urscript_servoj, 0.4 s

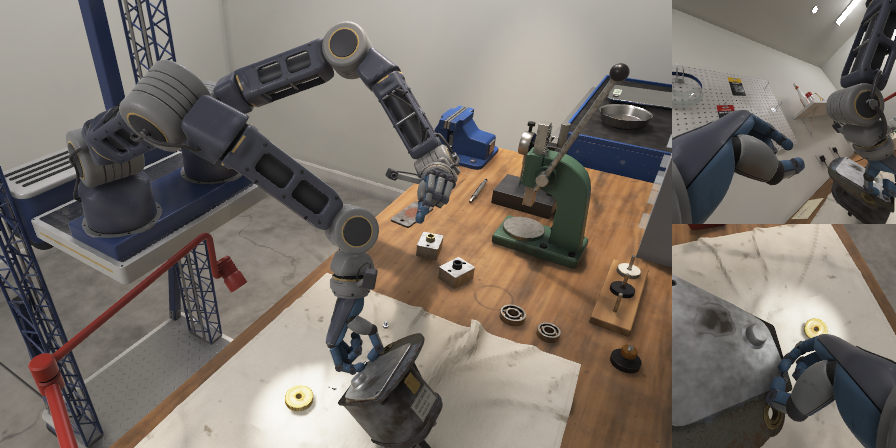R joints 17 56 33 84 112 -53 18, 838 -171 75, 71 2 -71, -54 -62 -57, 4, tips 14 28 89, 17 50 91, 5 38 58, -8 34 53. L joints 36 63 39 84 -99 -67 55, 809 47 233, 19 -89 -41, -40 32 -86, 6, tips 13 -26 104, 13 -53 105, 5 -36 62, -8 -34 55. Torso joints 625. Camera 1123 -674 704, -48 70 -54, 83 56 -1
servoj([0.2894, 0.9748, 0.5791, 1.4666, 1.9540, -0.9196, 0.3149]) # right
rq_move(244) # right
set_thumb([0.014, 0.028, 0.089]) # right
set_index([0.017, 0.050, 0.091]) # right
set_middle([0.005, 0.038, 0.058]) # right
set_ring([-0.008, 0.034, 0.053]) # right
servoj([0.6256, 1.0985, 0.6818, 1.4732, -1.7217, -1.1707, 0.9567]) # left
rq_move(235) # left
set_thumb([0.013, -0.026, 0.104]) # left
set_index([0.013, -0.053, 0.105]) # left
set_middle([0.005, -0.036, 0.062]) # left
set_ring([-0.008, -0.034, 0.055]) # left
set_torso([0.625])

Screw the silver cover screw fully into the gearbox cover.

servoj([0.2885, 0.9754, 0.5786, 1.4659, 1.9533, -0.9193, 0.3163]) # right
rq_move(250) # right
set_thumb([0.005, 0.029, 0.091]) # right
set_index([0.023, 0.048, 0.092]) # right
set_middle([0.005, 0.038, 0.057]) # right
set_ring([-0.008, 0.034, 0.052]) # right
rq_move(234) # left
